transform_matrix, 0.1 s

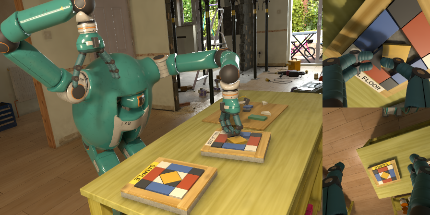R 357 -257 326, 0 0 -100, 0 100 0, 126, tips 0 -75 146, 12 74 147, -12 74 147. L 579 161 42, 0 0 -100, 93 -37 0, 13, tips 0 16 130, 12 -14 131, -12 -14 131. Base. Camera 1192 -651 468, -76 59 -28, 64 76 -10
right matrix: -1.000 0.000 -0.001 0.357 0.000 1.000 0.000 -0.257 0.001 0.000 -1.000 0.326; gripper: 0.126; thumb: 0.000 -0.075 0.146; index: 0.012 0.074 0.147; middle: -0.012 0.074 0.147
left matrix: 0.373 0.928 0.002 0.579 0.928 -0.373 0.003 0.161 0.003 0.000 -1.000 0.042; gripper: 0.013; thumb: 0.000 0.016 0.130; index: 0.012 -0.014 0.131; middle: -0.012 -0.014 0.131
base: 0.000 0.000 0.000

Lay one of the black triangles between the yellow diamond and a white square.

left matrix: 0.373 0.928 0.002 0.579 0.928 -0.373 0.003 0.161 0.004 0.000 -1.000 0.038; gripper: 0.000; thumb: 0.000 0.009 0.126; index: 0.012 -0.008 0.129; middle: -0.012 -0.009 0.128
